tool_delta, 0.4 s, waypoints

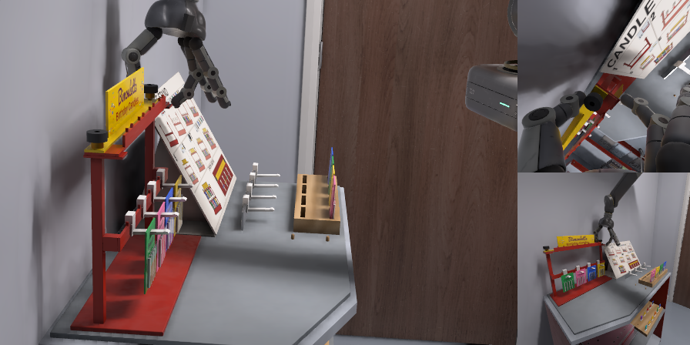R -178 261 1490, -23 97 -12, 87 26 42, 61, tips 0 -44 176, 30 125 157, 0 41 178, -30 124 157. Base. Camera 564, 1 27 96, 100 -4 0

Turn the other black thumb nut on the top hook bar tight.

R513510497500501500501t500500500i500500500m500500500r500500500
